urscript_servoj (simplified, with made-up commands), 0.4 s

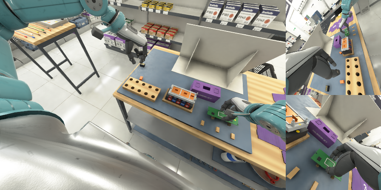R joints 57 50 -60 125 34 -85 64, 478 -204 52, 0 -1 -100, 100 0 0, 32, tips 15 24 124, 24 70 125, 6 73 125. L joints 125 68 -107 119 107 -56 -7, 446 224 209, 0 0 -100, -57 82 0, 6, tips 15 -32 125, 16 -62 125, 7 -44 74. Torso joints 293. Base. Camera 137 34 477, 50 27 -82, 47 -88 0
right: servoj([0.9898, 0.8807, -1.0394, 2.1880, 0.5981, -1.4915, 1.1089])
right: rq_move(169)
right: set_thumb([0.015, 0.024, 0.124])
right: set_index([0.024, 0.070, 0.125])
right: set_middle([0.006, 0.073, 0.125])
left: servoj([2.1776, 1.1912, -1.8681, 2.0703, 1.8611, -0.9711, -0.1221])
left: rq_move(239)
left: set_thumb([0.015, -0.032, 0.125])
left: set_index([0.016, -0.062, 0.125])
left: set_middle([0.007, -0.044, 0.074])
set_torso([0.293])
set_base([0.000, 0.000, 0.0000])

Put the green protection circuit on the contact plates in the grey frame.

right: servoj([1.1736, 0.6505, -1.0153, 2.1875, 0.6870, -1.7788, 1.1658])
right: rq_move(208)
right: set_thumb([0.015, 0.027, 0.123])
right: set_index([0.024, 0.070, 0.124])
right: set_middle([0.006, 0.071, 0.124])
left: servoj([2.1766, 1.1915, -1.8689, 2.0705, 1.8604, -0.9698, -0.1226])
left: set_thumb([0.015, -0.031, 0.124])
left: set_index([0.015, -0.062, 0.125])
left: set_middle([0.006, -0.044, 0.074])
set_base([0.000, 0.000, 0.0001])
